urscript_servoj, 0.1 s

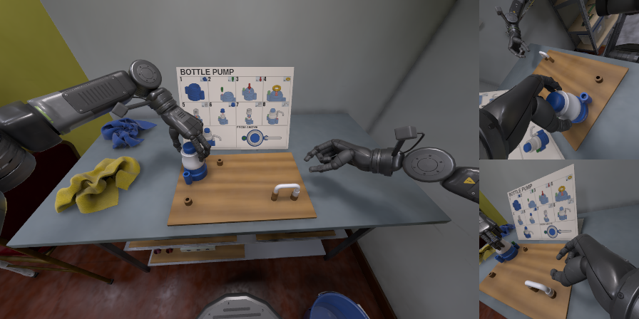R joints 107 84 -106 119 -63 24 -147, 467 -226 115, 0 82 -57, 100 1 0, 13, tips 15 27 124, 15 67 126, 7 44 74, -10 40 66, -21 39 60. L joints 106 32 -94 69 132 -85 -79, 535 126 106, 0 1 -100, 43 90 1, 68, tips 15 -6 124, 24 -89 125, 6 -88 125, -10 -43 57, -22 -42 51. Torso joints 197. Base. Head -3 37. Camera 152 -5 462, 70 -4 -72, -5 -100 1
servoj([1.8718, 1.4724, -1.8522, 2.0733, -1.0929, 0.4191, -2.5633]) # right
rq_move(221) # right
set_thumb([0.015, 0.027, 0.124]) # right
set_index([0.015, 0.067, 0.126]) # right
set_middle([0.007, 0.044, 0.074]) # right
set_ring([-0.010, 0.040, 0.066]) # right
set_little([-0.021, 0.039, 0.060]) # right
servoj([1.8521, 0.5512, -1.6428, 1.1974, 2.3029, -1.4900, -1.3869]) # left
rq_move(75) # left
set_thumb([0.015, -0.006, 0.124]) # left
set_index([0.024, -0.089, 0.125]) # left
set_middle([0.006, -0.088, 0.125]) # left
set_ring([-0.010, -0.043, 0.057]) # left
set_little([-0.022, -0.042, 0.051]) # left
set_torso([0.197])
set_base([0.000, 0.000, 0.0000])
set_head([-0.0468, 0.6518])

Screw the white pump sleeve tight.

servoj([1.8737, 1.4736, -1.8512, 2.0731, -1.0914, 0.4214, -2.5635]) # right
rq_move(222) # right
set_index([0.015, 0.067, 0.125]) # right
set_little([-0.021, 0.040, 0.059]) # right
servoj([1.9266, 0.7121, -1.7271, 1.4808, 2.1963, -1.1106, -0.8651]) # left
rq_move(54) # left
set_thumb([0.015, -0.002, 0.124]) # left
set_index([0.024, -0.093, 0.125]) # left
set_middle([0.006, -0.092, 0.125]) # left
set_ring([-0.010, -0.041, 0.062]) # left
set_little([-0.021, -0.040, 0.056]) # left
set_torso([0.196])
set_base([0.000, 0.000, -0.0001])
set_head([-0.0492, 0.6514])
